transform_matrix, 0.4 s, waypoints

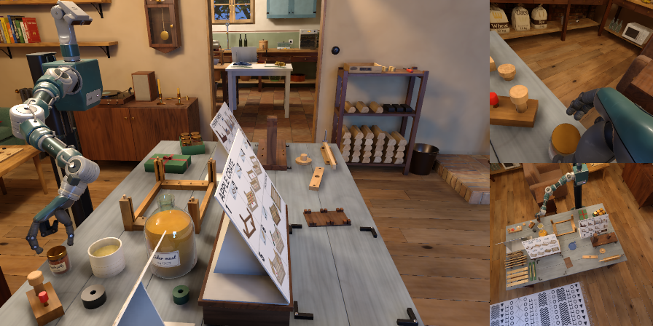R 373 -783 90, 20 -36 -91, -87 -50 0, 60, tips 15 9 125, 24 84 125, 6 84 125, -10 40 66, -22 39 60. Base. Camera 979 -1475 656, -9 91 -40, 100 9 -1
matrix: 0.455 -0.867 0.202 0.373 -0.790 -0.498 -0.359 -0.783 0.412 0.004 -0.911 0.090; gripper: 0.060; thumb: 0.015 0.009 0.125; index: 0.024 0.084 0.125; middle: 0.006 0.084 0.125; ring: -0.010 0.040 0.066; little: -0.022 0.039 0.060
base: 0.000 0.000 0.000

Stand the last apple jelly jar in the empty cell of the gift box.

matrix: 0.455 -0.867 0.202 0.373 -0.790 -0.497 -0.358 -0.783 0.411 0.004 -0.912 0.075; gripper: 0.061; thumb: 0.015 0.008 0.125; index: 0.024 0.083 0.125; middle: 0.006 0.084 0.126; ring: -0.010 0.040 0.065; little: -0.021 0.039 0.059
